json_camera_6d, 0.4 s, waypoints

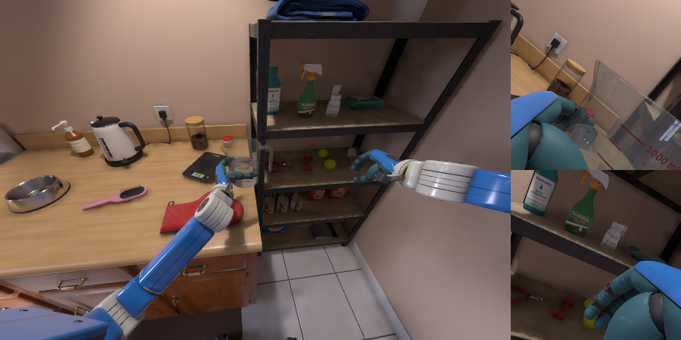R 324 10 543, -23 43 87, 22 -85 48, 25, tips 15 27 124, 21 67 125, 4 67 125. L -44 -14 594, 67 -32 67, 73 43 -53, 96, tips 14 14 121, 19 -105 122, 3 -101 126. Base. Camera 556, 0 -78 -63
{"right": {"position": [0.324, 0.010, 0.543], "rotation": [-0.947, -0.303, -0.106, 0.220, -0.852, 0.475], "gripper": 0.025, "thumb": [0.015, 0.027, 0.124], "index": [0.021, 0.067, 0.125], "middle": [0.004, 0.067, 0.125]}, "left": {"position": [-0.044, -0.014, 0.594], "rotation": [0.120, -0.846, -0.520, 0.733, 0.428, -0.528], "gripper": 0.096, "thumb": [0.014, 0.014, 0.121], "index": [0.019, -0.105, 0.122], "middle": [0.003, -0.101, 0.126]}, "base": [0.000, 0.000, 0.000]}

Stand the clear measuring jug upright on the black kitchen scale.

{"right": {"position": [0.324, 0.011, 0.543], "rotation": [-0.947, -0.304, -0.107, 0.220, -0.852, 0.475], "gripper": 0.025, "thumb": [0.015, 0.027, 0.124], "index": [0.021, 0.067, 0.126], "middle": [0.004, 0.066, 0.125]}, "left": {"position": [-0.162, -0.053, 0.671], "rotation": [0.104, -0.854, -0.510, 0.814, 0.368, -0.450], "gripper": 0.088, "thumb": [0.016, 0.004, 0.123], "index": [0.020, -0.100, 0.124], "middle": [0.004, -0.085, 0.126]}, "base": [0.000, 0.000, 0.000]}
